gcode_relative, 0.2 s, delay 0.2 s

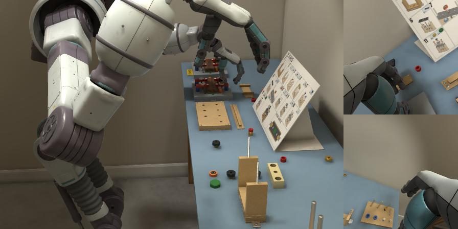R 470 -602 1351, 1 1 -100, 96 -26 1, 119, tips 21 -14 152, 30 130 154, 6 130 155. L 620 489 888, -3 5 -100, -100 -2 3, 29, tips 24 -37 152, 34 -87 155, 9 -87 154. Base. Camera 332 -1613 1696, 0 91 -42, 100 -2 -3

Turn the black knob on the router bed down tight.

T2 G91 G1 X4.4 Y16.6 Z0.3 A0.0 B0.0 C0.0 S39.1
T2 M100 (thumb) -1.8 2.7 0.7
